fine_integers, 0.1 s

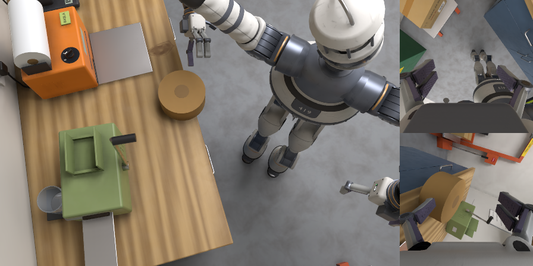R 124 -384 997, 79 53 -31, 7 42 90, 120. L 329 221 1144, 0 0 -100, 0 -100 0, 120. Camera 613 -91 1990, -27 -15 -95, -50 87 0
12370,-38351,99713,6836,19827,12133,11999,32888,22053,114399,31398,20,27,11999

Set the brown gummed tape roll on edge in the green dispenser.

12705,-36272,96661,8036,18176,13417,12000,32919,22043,114393,31413,20,21,12000
